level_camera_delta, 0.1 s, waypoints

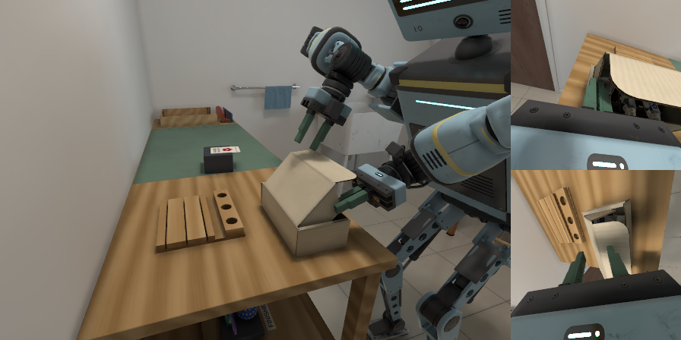R 130 171 605, -45 88 -15, 84 48 25, 40. L 175 269 456, -89 35 -28, -31 -3 95, 2. Base. Camera 375, 0 38 93, 100 0 0

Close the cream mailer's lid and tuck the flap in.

R502501500502498500500 L500502501501500498501 B501500500
